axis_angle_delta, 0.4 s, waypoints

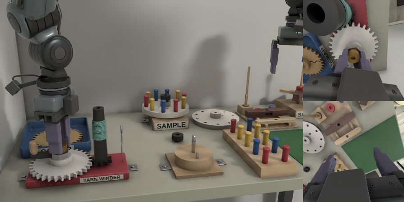R 391 28 185, 0 0 -100, 0 -100 0, 94. L 15 582 74, 0 0 -100, -100 4 0, 28. Base. Camera -595 263 388, 94 17 -31, 18 -98 0

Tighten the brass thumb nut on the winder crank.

right position: 0.0 0.0 0.0
left position: 0.0 0.0 -0.1; rotation: 0.01 -0.03 1.00 0.4; gripper: 4.3
base: 0.0 0.0 0.0
